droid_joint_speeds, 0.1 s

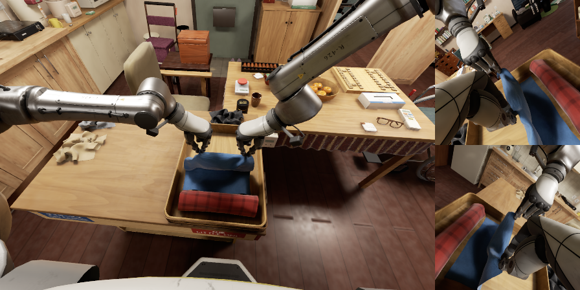R joints 121 40 -136 113 -151 -11 -107, 494 -67 158, 0 0 -100, 9 100 0, 0, tips 17 41 134, 18 55 135, 7 49 68, -11 47 60. L joints 68 63 -75 130 84 -45 -8, 499 89 157, 1 0 -100, -5 100 0, 0, tips 17 -42 135, 18 -56 136, 7 -49 67, -11 -46 60. Torso joints 744. Base. Camera 132 6 637, 63 4 -78, 7 -100 0

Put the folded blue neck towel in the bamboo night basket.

[-0.09, 0.00, -0.01, 0.09, 0.46, 0.11, -0.55, 1.00, 0.000, 0.000, 0.000, 0.000, 0.000, 0.000, 0.000, 0.000, 0.000, 0.000, 0.000, 0.000, -0.13, 0.00, -0.06, 0.15, -0.30, 0.03, 0.19, 1.00, 0.000, 0.000, 0.000, 0.000, 0.000, 0.000, 0.000, 0.000, 0.000, 0.000, 0.000, 0.000, 0.003, 0.000, 0.000, 0.00]
